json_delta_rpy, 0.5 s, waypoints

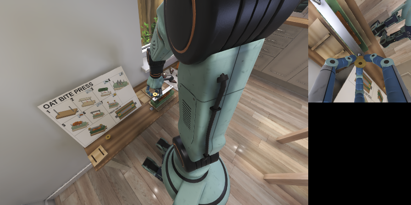R 273 -198 136, 0 1 -100, -25 97 0, 23, tips 0 -18 146, 18 10 146, -17 9 146. Base. Camera 27 151 628, 35 -48 -81, -81 -59 0

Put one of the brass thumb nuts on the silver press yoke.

{"arm": {"position": {"x": 0.7, "y": -0.9, "z": -11.4}, "grip": 0.05, "thumb": {"thumb_x": 0.0, "thumb_y": 11.2, "thumb_z": -5.0}, "index": {"index_x": -15.6, "index_y": -8.6, "index_z": -8.0}, "middle": {"middle_x": 15.9, "middle_y": -7.2, "middle_z": -7.5}}, "base": {"forward": -0.1, "left": 0.1, "turn_left": 0.0}}
